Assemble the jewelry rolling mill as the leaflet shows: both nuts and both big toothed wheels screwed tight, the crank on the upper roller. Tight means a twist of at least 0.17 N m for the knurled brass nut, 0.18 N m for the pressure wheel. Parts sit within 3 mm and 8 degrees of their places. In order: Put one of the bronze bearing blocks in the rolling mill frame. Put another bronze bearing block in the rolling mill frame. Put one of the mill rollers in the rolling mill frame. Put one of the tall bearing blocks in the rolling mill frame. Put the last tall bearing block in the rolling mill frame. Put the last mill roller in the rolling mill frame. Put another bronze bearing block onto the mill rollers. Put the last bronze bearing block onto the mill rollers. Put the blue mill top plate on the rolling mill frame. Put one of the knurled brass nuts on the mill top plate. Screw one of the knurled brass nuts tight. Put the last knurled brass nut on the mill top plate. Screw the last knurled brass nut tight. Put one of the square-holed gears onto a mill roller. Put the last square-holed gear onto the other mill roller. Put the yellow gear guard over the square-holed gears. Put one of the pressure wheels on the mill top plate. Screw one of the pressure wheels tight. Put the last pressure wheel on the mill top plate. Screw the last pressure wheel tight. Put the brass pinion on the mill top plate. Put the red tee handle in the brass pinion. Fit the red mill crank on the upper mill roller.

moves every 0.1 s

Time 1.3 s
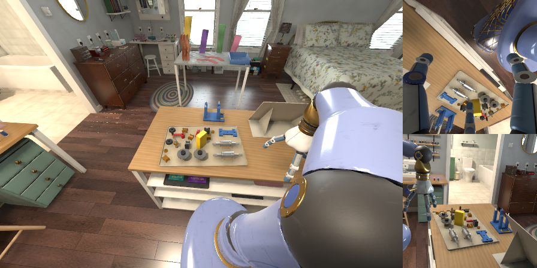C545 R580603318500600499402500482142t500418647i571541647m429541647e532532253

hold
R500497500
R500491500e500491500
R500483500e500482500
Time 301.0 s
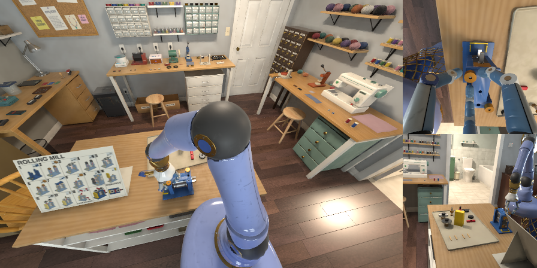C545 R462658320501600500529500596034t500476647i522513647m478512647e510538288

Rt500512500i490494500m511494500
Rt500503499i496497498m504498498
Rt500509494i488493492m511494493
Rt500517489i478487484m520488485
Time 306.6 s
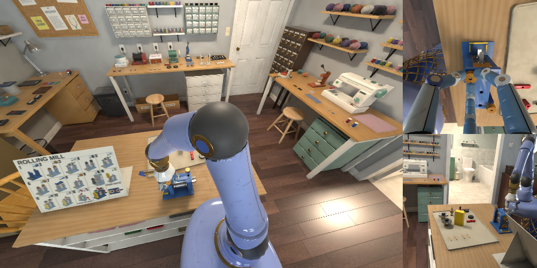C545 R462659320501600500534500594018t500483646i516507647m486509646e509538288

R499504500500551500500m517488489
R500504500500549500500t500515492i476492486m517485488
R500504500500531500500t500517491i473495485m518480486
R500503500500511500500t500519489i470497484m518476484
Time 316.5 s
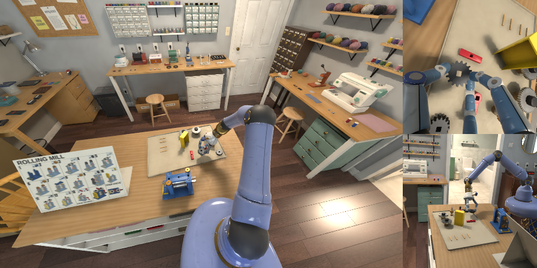C546 R501675386443582494489500599023t500452646i506502647m496503645e549569333

R473473480501500491500
R462469473502499485500
R455468467502499480500
R453470465502499476500
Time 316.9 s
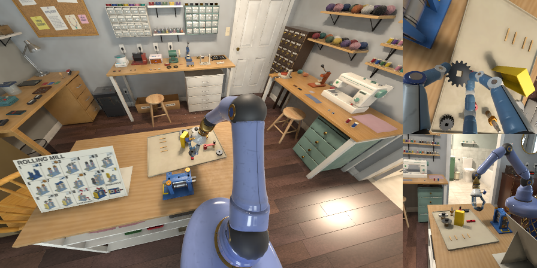C545 R488665377459591496488499599023t500452646i506502647m496503645e532553321

R451472464503498473500
R450475463503498471500
R449478463503498468500
R448482462503498467500
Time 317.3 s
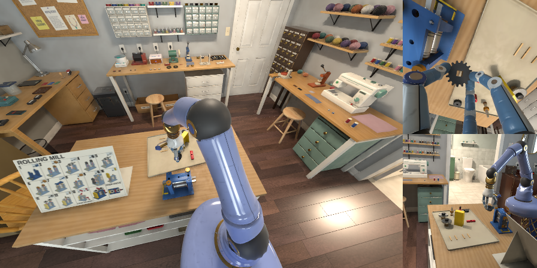C545 R468654361501600500485500599023t500452646i506502647m496503645e506547304

R448487461503498467500m525485478
R449493459503498467500
R451503458502499467500
R454514457502499468500
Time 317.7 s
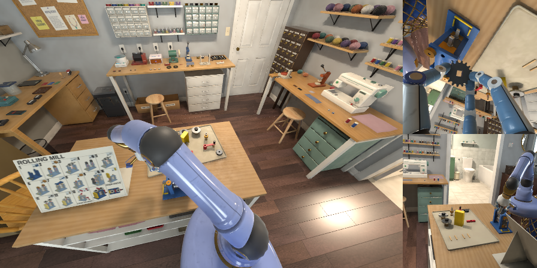C545 R446651342552585506483503599023t500452646i506502647m496503645e479561297

R465532462502499471500
R479547468502499473500
R496557479501499477500
R507558489501499481500
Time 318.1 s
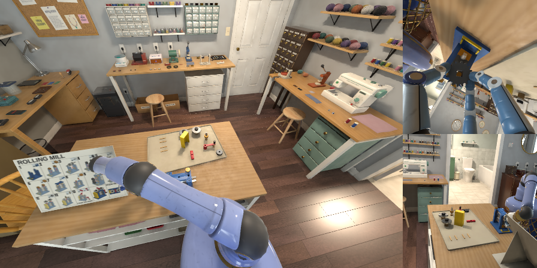C545 R440670330579561509484506598023t500452646i506502647m496503645e458593293

R512547497500499489500
R511534500500499495500
R508517500
R503505500
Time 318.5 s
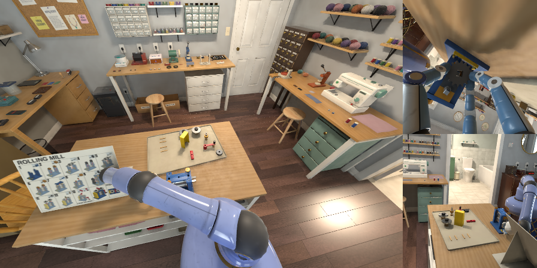C545 R443682330583555510483507598023t500452646i506502647m496503645e456608293

hold
hold
hold
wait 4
R504499500
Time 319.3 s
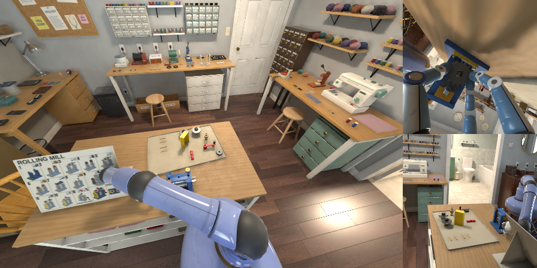C545 R443682330583555510483507598023t500452646i506502647m496503645e456608293

R507498500501500500500
R508498500
R507498500
R507499501
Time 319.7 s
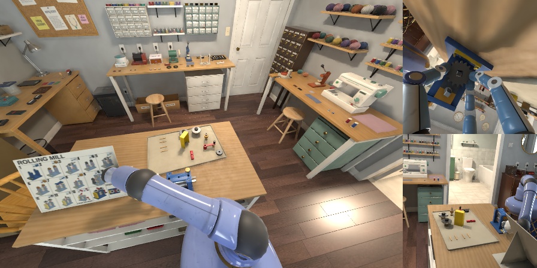C545 R446682330583555511483506598023t500452646i506502647m497503645e456603293

R507499501
hold
hold
hold
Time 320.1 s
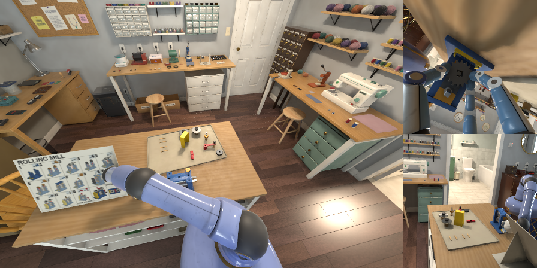C545 R447682330583555510484506598023t500452646i507502647m497503645e457602293

R498499500
R492499499
R493500498
R497500499
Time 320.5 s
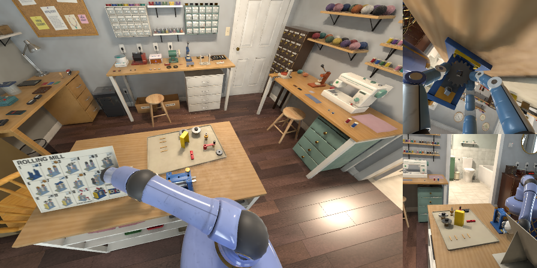C545 R445682330583555510483506598023t500452646i506502647m497503645e456605293

hold
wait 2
R500499500501500500500
R500499500503499500500
R503499500
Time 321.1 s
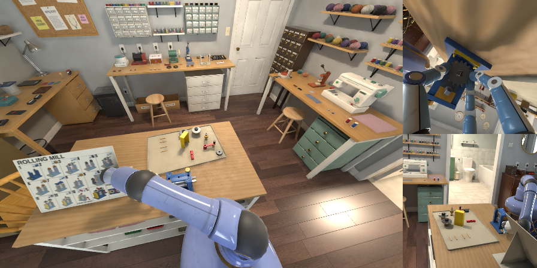C545 R445682330583555511483505598023t500452646i506502647m497503645e455604292

R506500500
R507499501
R506499501
R504499501
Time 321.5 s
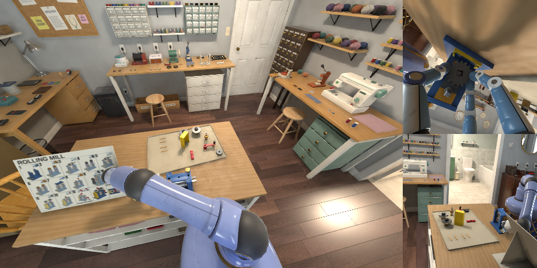C545 R447682330583555513482503598023t500452646i507502647m497503645e456602292

hold
hold
R497500499
R492500498
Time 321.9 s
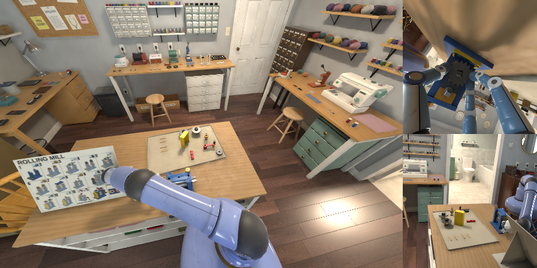C545 R446682330583555513483503598023t500452646i506502647m497503645e456602292

R492500498
hold
R500499500
hold
hold
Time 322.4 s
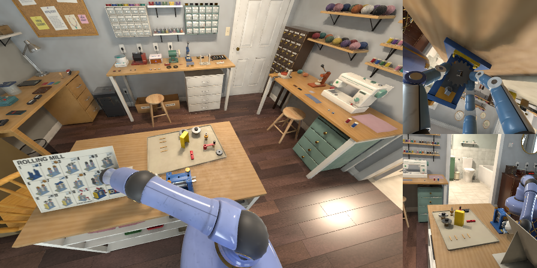C545 R445681330583555513483504598023t500452646i506502647m497503645e455605292

hold
R500499500505500501500
R501498499510501502500
R501496498514501503500
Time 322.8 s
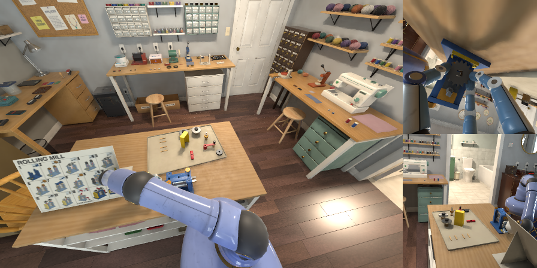C545 R445681330582555518483493598023t500452646i506502647m497503645e455603290

R501495498516500503500
R501495498517500503500
R501495498517500503500
R501496498515500503500
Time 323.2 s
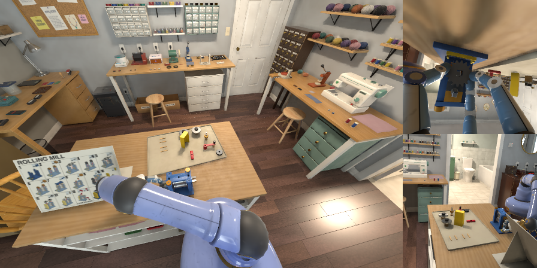C545 R445679329579553531484468593023t500452646i506502647m497503645e454597283

R501497498512500503500
R500498499507500502500
hold
hold
hold
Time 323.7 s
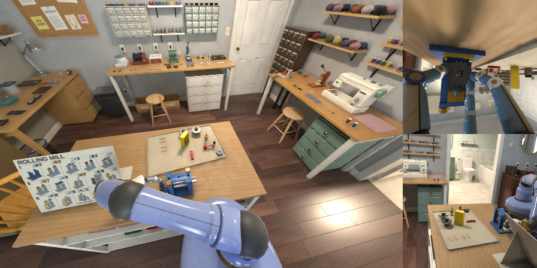C545 R445679329578552536485460590023t500452646i506502647m497503645e454596279

hold
R504500500
R506500501499500499500
R507499502
